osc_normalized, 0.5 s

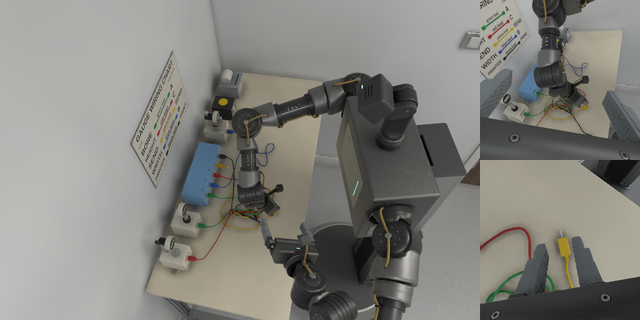R 365 -78 899, -37 -25 -89, -57 82 1, 30. L 359 191 1330, 17 -92 -36, -90 0 -43, 110. Base. Camera 415 605 2345, 5 -53 -85, -100 4 -8

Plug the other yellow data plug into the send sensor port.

[0.004, 0.012, -0.307, 0.000, 0.000, 0.023, 0.46, 0.000, 0.000, 0.000, 0.000, 0.000, 0.000, -1.00, 0.000, 0.000, 0.000]
